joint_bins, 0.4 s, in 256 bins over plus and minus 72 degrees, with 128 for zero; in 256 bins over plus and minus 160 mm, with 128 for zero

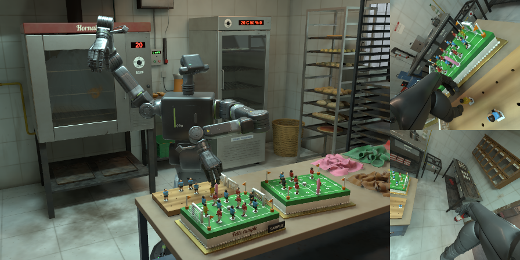R joints 1 142 38 72 -50 91 -165, 377 -335 590, 0 0 -100, 100 0 0, 96, tips 15 -12 123, 21 106 124, 4 106 125, -13 107 122, -28 104 102. L joints 95 31 -100 107 58 -103 104, 480 166 99, -11 17 -98, -84 -55 0, 31, tips 15 -24 124, 24 -70 125, 6 -70 125, -10 -40 66, -21 -39 59. Torso joints 291. Base. Camera 1995 283 756, -96 -12 -26, -12 99 -1

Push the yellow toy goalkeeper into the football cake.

128 128 128 128 128 128 128 255 128 128 128 128 128 128 128 128 128 128 128 128 128 128 128 128 128 128 128 128 128 128 84 128 128 128 128 128 128 128 128 128 128 128 128 128 128 128 128 128 128 128
